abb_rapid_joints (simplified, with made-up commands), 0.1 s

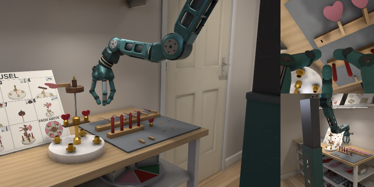R joints -17 22 75 16 -62 159, 535 169 933, -5 3 -100, -81 -59 2, 25, tips 0 -21 152, 18 10 152, -18 11 152. Torso joints 832. Base. Camera -368 689 1162, 77 -61 -18, -62 -78 0
MoveAbsJ [-16.6,22.4,75.4,15.8,-62.1,158.8], v10, fine, tool0;
g_MoveTo 25.2;
Set_thumb [0.0,-20.7,152.4];
Set_index [18.0,10.4,152.0];
Set_middle [-18.4,10.6,152.5];
Set_torso [832.2];
Set_base [0.0,0.0,0.0];

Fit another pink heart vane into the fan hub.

MoveAbsJ [-13.4,23.5,65.3,16.5,-54.2,155.3], v500, fine, tool0;
g_MoveTo 25.1;
Set_thumb [0.0,-20.6,152.4];
Set_index [18.0,10.7,152.0];
Set_middle [-18.7,11.0,152.7];
Set_base [-0.1,0.0,0.0];
